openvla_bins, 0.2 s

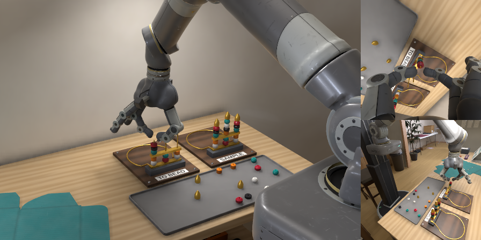R -71 47 1465, -8 89 44, -86 -29 42, 13, tips 0 -20 158, 30 111 167, 0 16 160, -30 111 167. Camera 782, 3 -91 -42

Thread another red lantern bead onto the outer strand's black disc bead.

142 111 123 129 99 115 27 128 129 128 128 134 124 128 129 128 128 134 124
